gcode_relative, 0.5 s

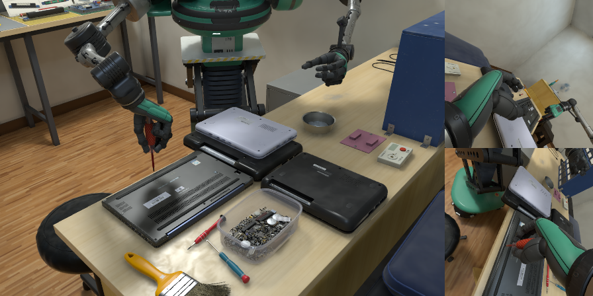R 527 -228 95, 14 -11 -98, -50 85 -16, 9, tips 15 33 124, 23 58 125, 5 56 125, -10 43 56, -22 42 51. L 363 211 207, 37 -93 -2, -93 -36 -3, 42, tips 15 -18 124, 23 -75 126, 6 -75 125, -10 -40 66, -21 -39 60. Base. Camera 1373 -137 584, -85 8 -51, 11 99 -2

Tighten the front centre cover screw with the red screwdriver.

T1 G91 G1 X-0.9 Y0.1 Z-0.8 A0.2 B0.3 C28.3 S0.6
T2 G91 G1 X0.0 Y0.0 Z0.0 A0.0 B0.0 C0.0 S42.0
